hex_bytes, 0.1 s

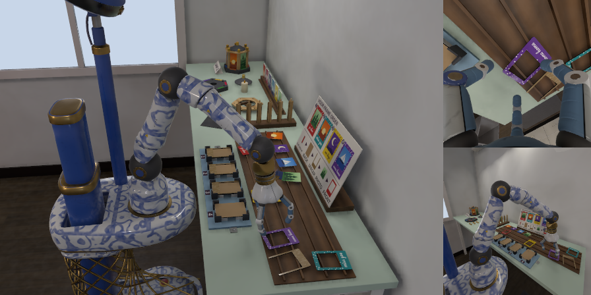R 150 824 914, 15 98 -9, 47 -15 -87, 87, tips 0 -52 146, 45 26 147, -45 26 147. Base. Camera 895, 0 52 85, 100 0 0

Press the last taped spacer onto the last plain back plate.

7F493E82F82B8A571A625800800800800800800800800800800800800
